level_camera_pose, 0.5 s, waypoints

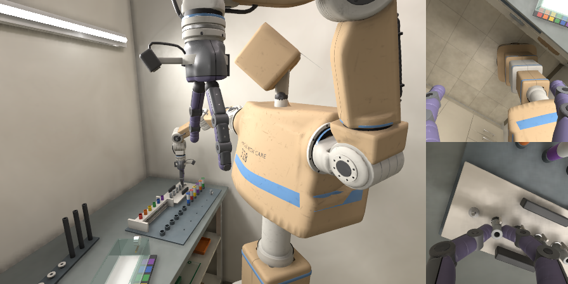R -197 585 1276, 2 100 -1, 4 -1 -100, 8, tips 0 -13 146, 0 12 146. L -11 92 336, 0 100 0, -33 0 94, 126, tips 0 75 146, 0 -74 147. Base. Camera 646, 0 25 97, 100 1 0
R451646569502600499504499400008t500500500i500500500 L497523334500600500467500594126t500500500i500500500 B500500500

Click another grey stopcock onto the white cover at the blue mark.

R451647569502600499504499400000t500524486i500465477
